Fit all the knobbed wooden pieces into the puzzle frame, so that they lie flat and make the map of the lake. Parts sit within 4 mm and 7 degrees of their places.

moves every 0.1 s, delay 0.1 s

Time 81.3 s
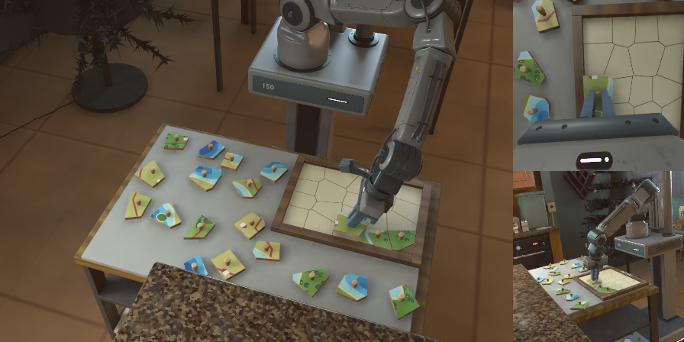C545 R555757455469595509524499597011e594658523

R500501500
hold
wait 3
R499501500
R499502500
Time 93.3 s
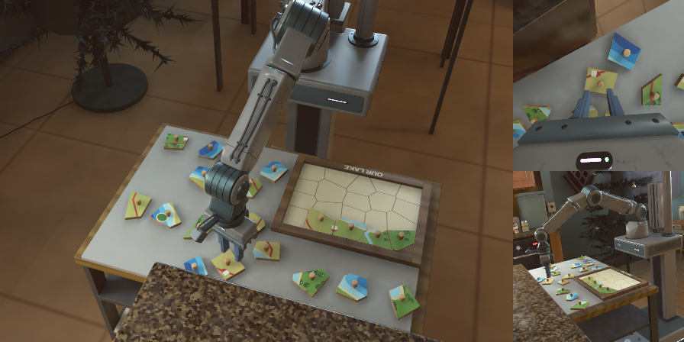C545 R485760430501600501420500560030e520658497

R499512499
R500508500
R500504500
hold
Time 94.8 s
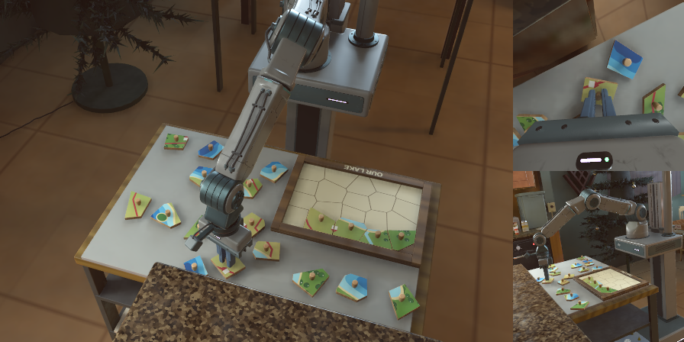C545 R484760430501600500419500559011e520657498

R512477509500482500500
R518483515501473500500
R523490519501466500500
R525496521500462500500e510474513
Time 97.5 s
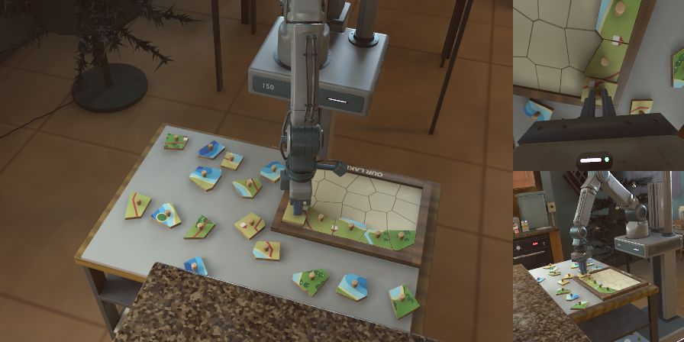C545 R525758465499600501500501400011e524627515

R500502501
R500504501
R500505500
R500505500
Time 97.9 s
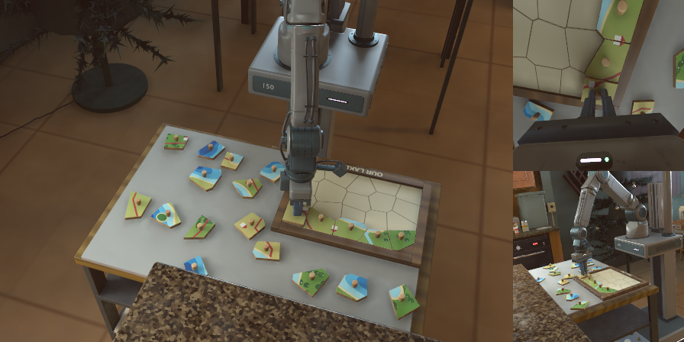C545 R525760465499600501500501400011e524628515

R499505499
R499505500
R499503500
hold
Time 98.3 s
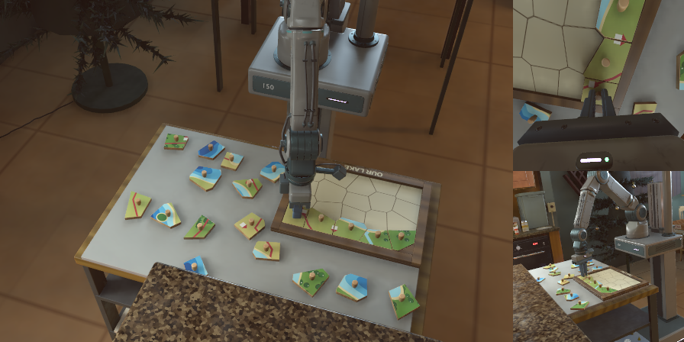C545 R524762465499600501500501400011e524629514

hold
R500501500500501500519
hold
R500501500500500500500
hold
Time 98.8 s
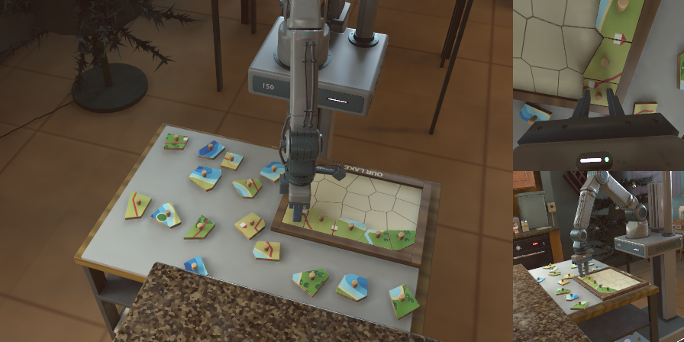C545 R524762465499600501499501400030e524630513

hold
hold
R500495500e503497502
R500490499e503494505
R501485496500502500500e503493506
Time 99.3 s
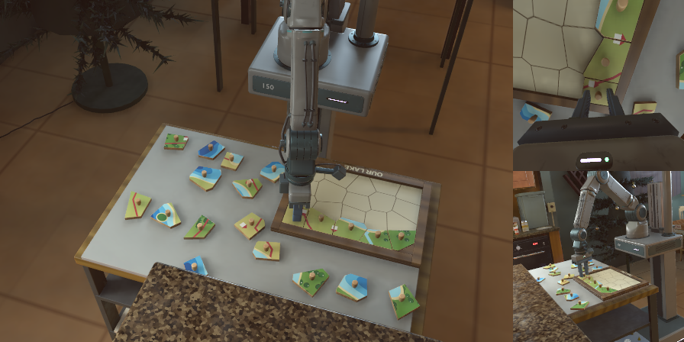C545 R524760465499600501499501400030e524628514

R502483489500506499500e504495504
R504484473500514499500e508503497
R506488458500521500500e511513488
R507494447500526500500e513524480
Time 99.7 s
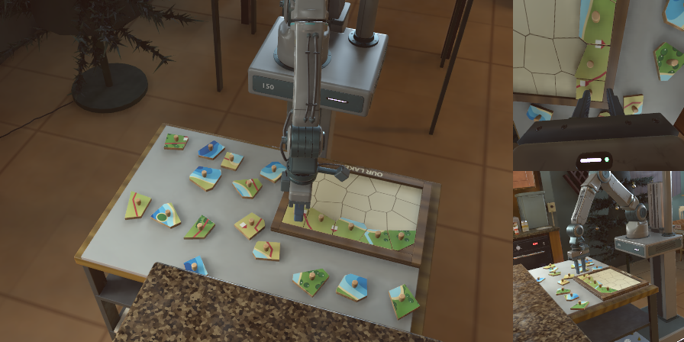C545 R526754454500600501481501402030e527630513

R508499442499529500500
R508505441499530500500
R508508443499528500500
R507513454500523500500
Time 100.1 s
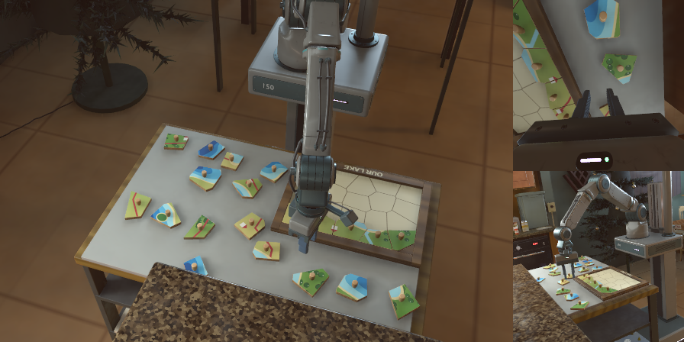C545 R530755430500600501442501418030e533646502

R505515466499517500500
R502516481499510500500
R501515493
R500512499
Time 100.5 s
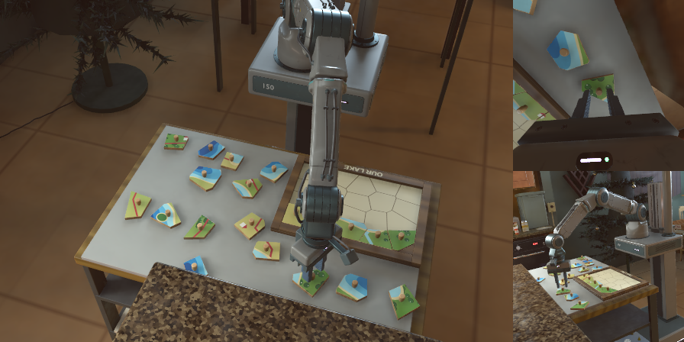C545 R532762421500600501430501429030e535658497

R499509500
hold
hold
hold
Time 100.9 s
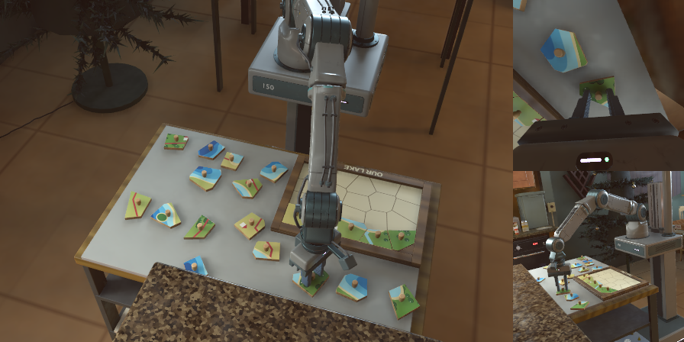C545 R532764421500600500430501429030e535659496

hold
R500500500500500500470
hold
hold
hold
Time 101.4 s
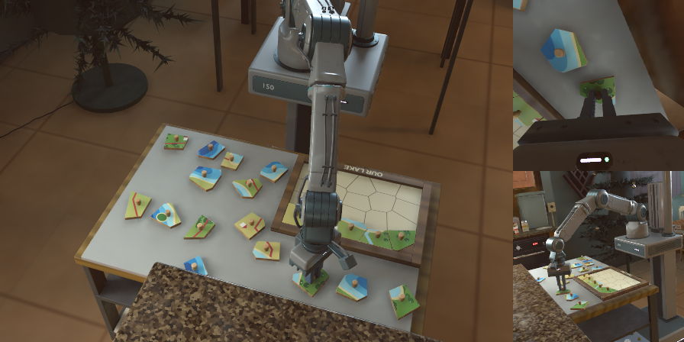C545 R532764421500600500430501429011e535659496

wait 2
R500494500
R501486500
R505478503500502500500
R511474509500506500500
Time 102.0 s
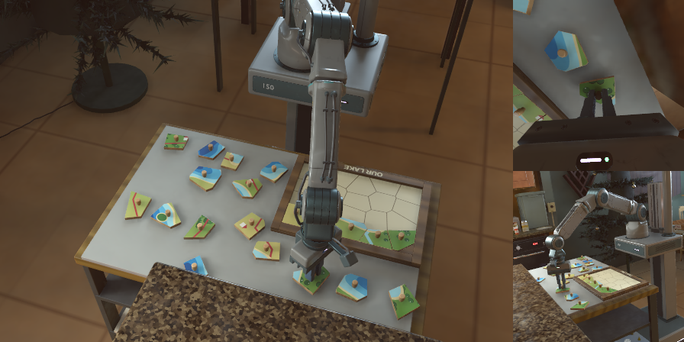C545 R532759421500600500429500430011e535656498

R526476518500512500500
R540482528500519500500
R552491535500524500500
R556496539501527500500e544475523
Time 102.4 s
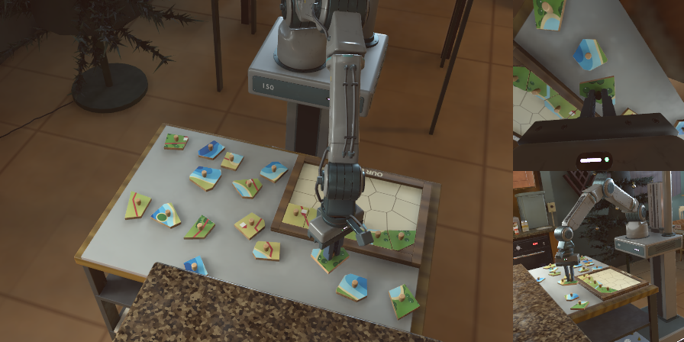C545 R547751432500600500414500450011e546643505

R558499540501527500500
R558500540500527500500
R557503540500527500500
R555505538501527500500
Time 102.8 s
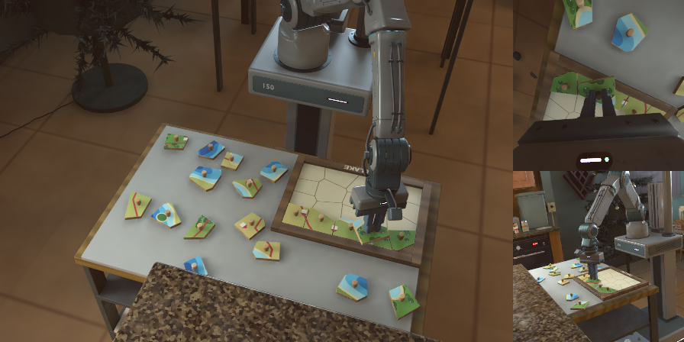C545 R571751450500600500401500487011e564635516

R547510532501523500500
R536514524500517500500
R520513514500510500500
R508509506
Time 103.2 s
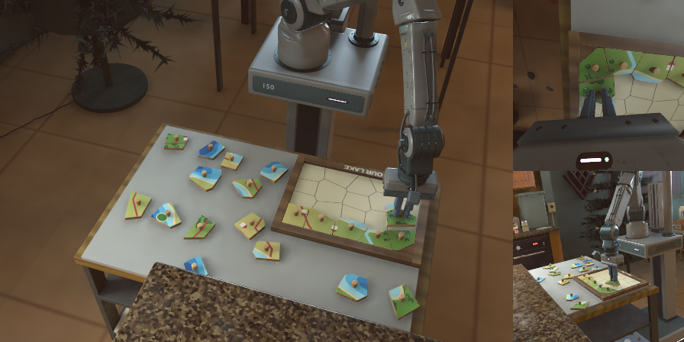C545 R586756461499600500401499513011e575636522

R501505501
R500503500
hold
hold
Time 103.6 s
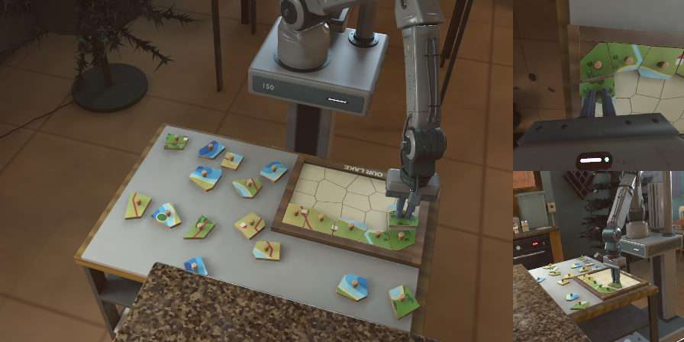C545 R587758461499600501401499513011e576637522

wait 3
R499501500
R499502500
R499503500
R500504500500501500500
R500505500
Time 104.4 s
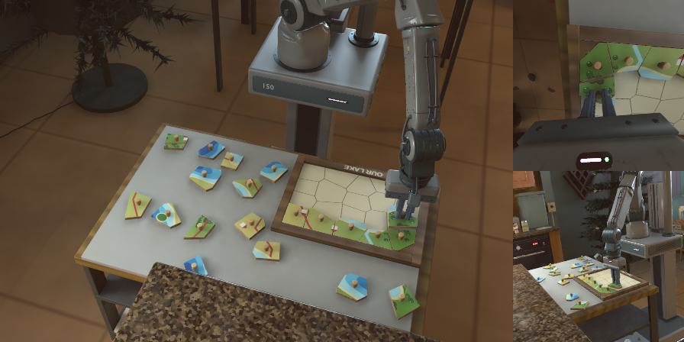C545 R587759461499600501401499514011e576637521

R500506500
R500506499
R500505499
hold
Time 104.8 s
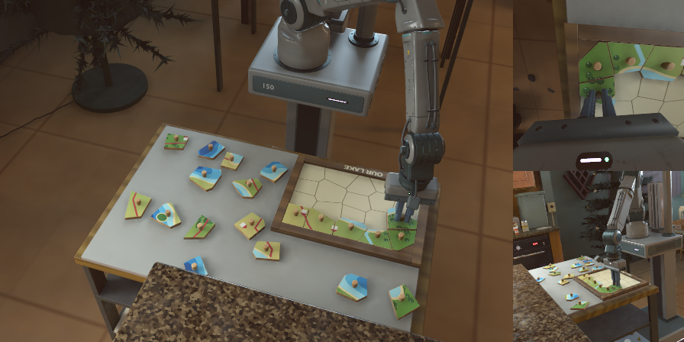C545 R587761461499600501401499514011e576639520

R500501500
hold
hold
R500500500500500500519
hold
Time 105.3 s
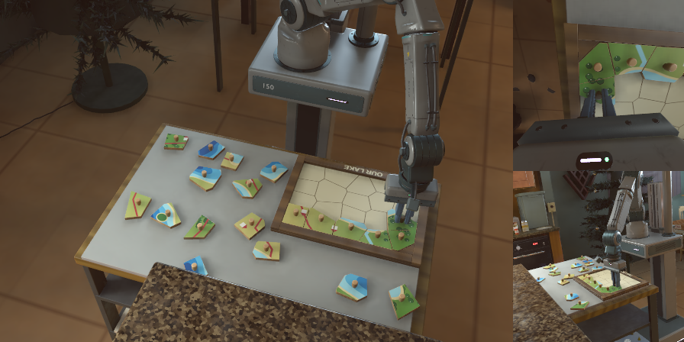C545 R587762461499600501401499514023e576639520

hold
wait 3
R500496500
R499490501
R495484503
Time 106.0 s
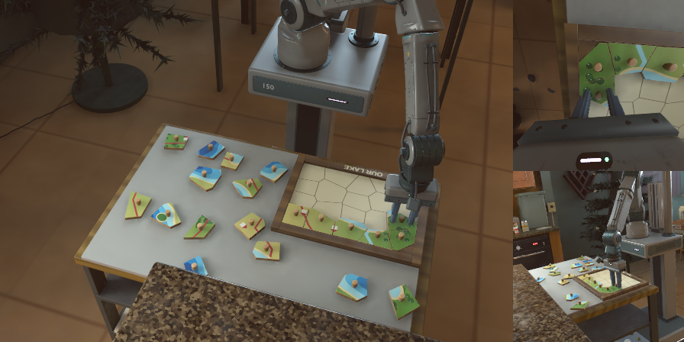C545 R587761461499600501401499514030e576638521

R489482507
R475483514
R461488522500501500500
R451493528500502499500e476476510
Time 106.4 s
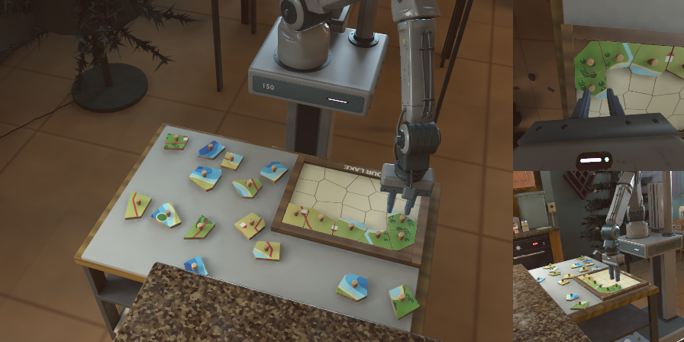C545 R579754465499600500401499514030e570629525

R447498532500502500500e474478508
R446500533500502500500e471480506
R445500532500502500500
R445500532501502500500
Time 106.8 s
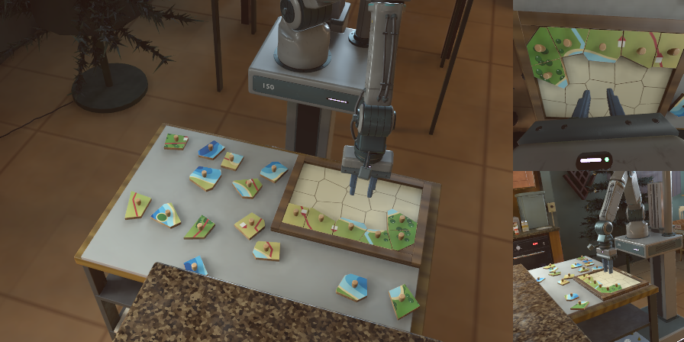C545 R557753477500600500401500517030e557620527

R445500532501502500500
R445500532500502500500
R446501533500502500500
R446504532
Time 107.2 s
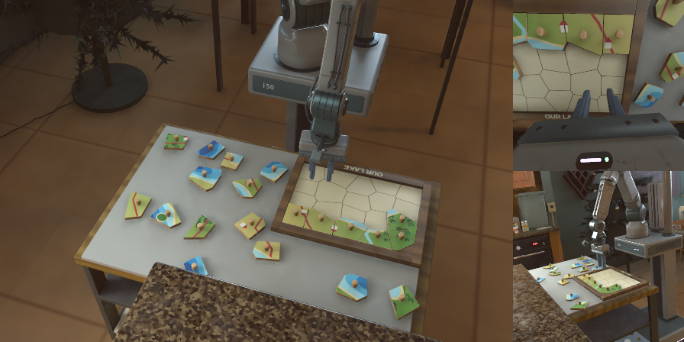C545 R534753490501600500402501520030e541615529

R449508530501502501500
R457513525
R470516519
R483517510500501500500
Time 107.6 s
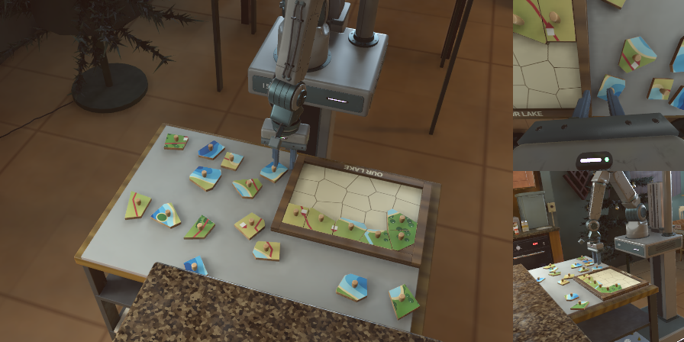C545 R514757501500600501402500522030e526616527

R493515504
R499512501
R500508500
R500505500
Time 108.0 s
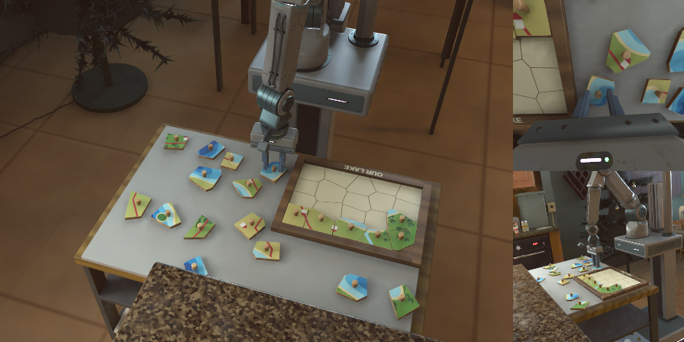C545 R511763503500600501403500523030e521619524

hold
hold
hold
R500499500500500500470
hold
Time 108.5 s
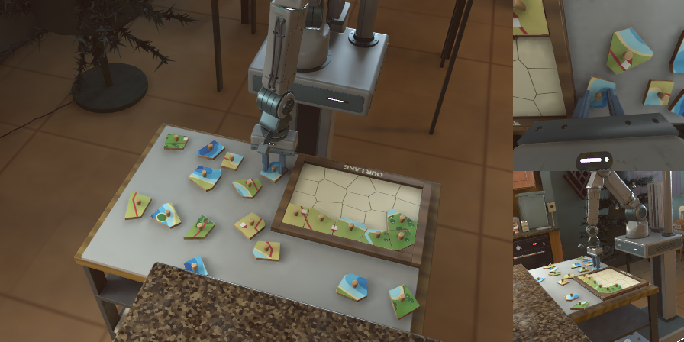C545 R511764503500600501403500523030e521620523

hold
hold
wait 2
R500494500
R501487499
